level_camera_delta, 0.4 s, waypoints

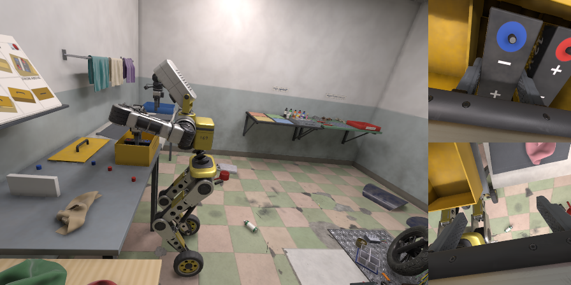R -381 319 1438, 0 100 0, -13 0 99, 110. L -407 489 1128, 0 100 0, 10 0 -100, 51. Base. Camera 1400, 5 35 94, 99 -13 0

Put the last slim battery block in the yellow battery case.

R501500500500500500500 L501506500500500500490 B500500500
